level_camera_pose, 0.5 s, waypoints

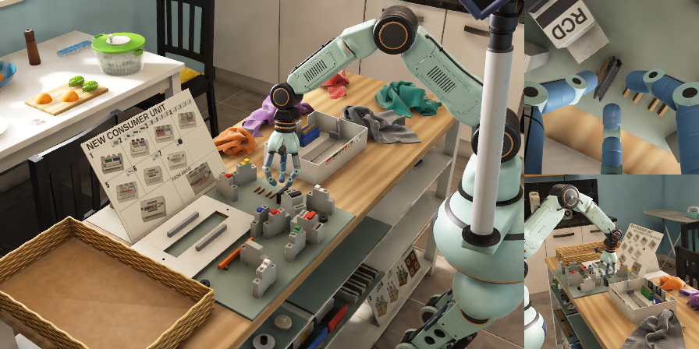R 54 994 1511, -5 97 -25, -82 10 57, 30, tips 0 -23 147, 20 12 147, -20 12 147. Base. Camera 1074, 0 54 84, 100 0 0
R513749628495597475418510557030t500500500i500500500m500500500 B500500500

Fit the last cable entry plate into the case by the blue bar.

R513756628495597475418510557017t500507500i496497500m506496500
